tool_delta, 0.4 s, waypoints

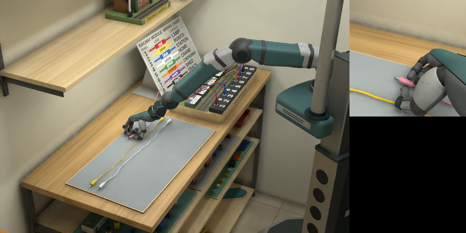R -176 1277 1915, -30 87 -40, -80 0 61, 10, tips 18 29 106, 18 65 108, 6 43 75. Base. Camera 2102, 0 52 85, 100 0 0

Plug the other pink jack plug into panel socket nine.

R500500500500500500495t500505500i500495500m500500501 B500500500
